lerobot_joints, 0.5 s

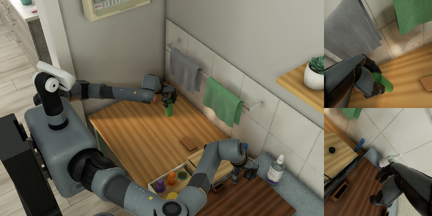R joints 56 92 -62 111 69 -63 39, 581 -408 249, -17 -19 -97, 98 -4 -17, 47, tips 17 15 124, 26 78 125, 6 79 124, -13 40 66. L joints 37 43 -42 105 23 -81 70, 639 169 175, 5 -7 -100, -96 -29 -3, 31, tips 17 -22 123, 25 -68 124, 6 -70 125, -14 -42 57. Torso joints 663. Base. Camera -88 -843 1354, 40 59 -70, 83 -56 0
{"right_j1.pos": 56.0, "right_j2.pos": 92.1, "right_j3.pos": -61.6, "right_j4.pos": 110.8, "right_j5.pos": 69.1, "right_j6.pos": -63.3, "right_j7.pos": 38.6, "right_grip.pos": 49, "right_thumb_x.pos": 16.9, "right_thumb_y.pos": 14.9, "right_thumb_z.pos": 123.7, "right_index_x.pos": 26.4, "right_index_y.pos": 78.3, "right_index_z.pos": 124.8, "right_middle_x.pos": 5.6, "right_middle_y.pos": 78.8, "right_middle_z.pos": 124.4, "right_ring_x.pos": -13.1, "right_ring_y.pos": 40.3, "right_ring_z.pos": 66.4, "left_j1.pos": 36.9, "left_j2.pos": 43.3, "left_j3.pos": -42.3, "left_j4.pos": 105.1, "left_j5.pos": 23.0, "left_j6.pos": -81.4, "left_j7.pos": 70.4, "left_grip.pos": 32, "left_thumb_x.pos": 16.6, "left_thumb_y.pos": -21.8, "left_thumb_z.pos": 123.1, "left_index_x.pos": 25.5, "left_index_y.pos": -68.3, "left_index_z.pos": 124.2, "left_middle_x.pos": 5.6, "left_middle_y.pos": -70.2, "left_middle_z.pos": 124.6, "left_ring_x.pos": -13.5, "left_ring_y.pos": -42.3, "left_ring_z.pos": 56.6, "t1.pos": 663.3, "forward.pos": 0.0, "left.pos": 0.0, "turn_left.pos": 0.0}

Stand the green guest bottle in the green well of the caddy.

{"right_j1.pos": 56.0, "right_j2.pos": 92.2, "right_j3.pos": -61.6, "right_j4.pos": 110.9, "right_j5.pos": 69.1, "right_j6.pos": -63.3, "right_j7.pos": 38.6, "right_grip.pos": 49, "right_thumb_x.pos": 16.9, "right_thumb_y.pos": 15.1, "right_thumb_z.pos": 123.7, "right_index_x.pos": 26.3, "right_index_y.pos": 78.4, "right_index_z.pos": 124.8, "right_middle_x.pos": 5.6, "right_middle_y.pos": 78.8, "right_middle_z.pos": 124.3, "right_ring_x.pos": -13.3, "right_ring_y.pos": 40.4, "right_ring_z.pos": 65.9, "left_j1.pos": 39.2, "left_j2.pos": 38.6, "left_j3.pos": -48.6, "left_j4.pos": 113.5, "left_j5.pos": 25.4, "left_j6.pos": -80.4, "left_j7.pos": 61.5, "left_grip.pos": 17, "left_thumb_x.pos": 17.7, "left_thumb_y.pos": -36.9, "left_thumb_z.pos": 119.9, "left_index_x.pos": 25.0, "left_index_y.pos": -62.1, "left_index_z.pos": 122.6, "left_middle_x.pos": 5.6, "left_middle_y.pos": -61.9, "left_middle_z.pos": 121.7, "left_ring_x.pos": -13.4, "left_ring_y.pos": -41.9, "left_ring_z.pos": 56.9, "t1.pos": 662.7, "forward.pos": 0.0, "left.pos": 0.0, "turn_left.pos": 0.0}
